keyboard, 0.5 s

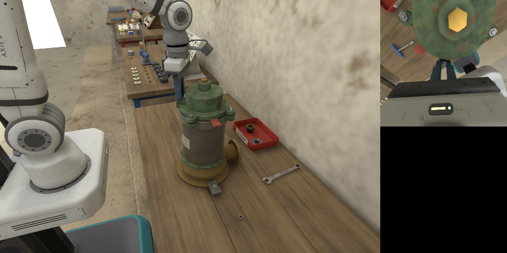R -38 290 591, 0 100 0, -24 0 -97, 12. Base. Camera 582, -1 58 82, 100 2 0

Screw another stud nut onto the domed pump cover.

> e61 x12
